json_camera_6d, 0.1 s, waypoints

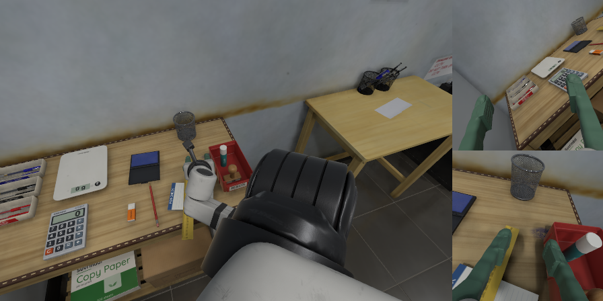R -96 32 754, -17 -24 96, 98 -13 14, 46. L -554 318 337, -2 -69 72, 94 24 25, 100. Camera 671, 0 -68 -74
{"right": {"position": [-0.096, 0.032, 0.754], "rotation": [-0.095, -0.963, -0.253, 0.982, -0.133, 0.137], "gripper": 0.046}, "left": {"position": [-0.554, 0.318, 0.337], "rotation": [0.350, -0.683, -0.641, 0.937, 0.242, 0.253], "gripper": 0.100}}

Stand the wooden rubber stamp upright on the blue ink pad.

{"right": {"position": [-0.008, 0.037, 0.710], "rotation": [-0.159, -0.946, -0.284, 0.951, -0.224, 0.214], "gripper": 0.042}, "left": {"position": [-0.554, 0.318, 0.336], "rotation": [0.350, -0.684, -0.640, 0.936, 0.242, 0.254], "gripper": 0.100}}
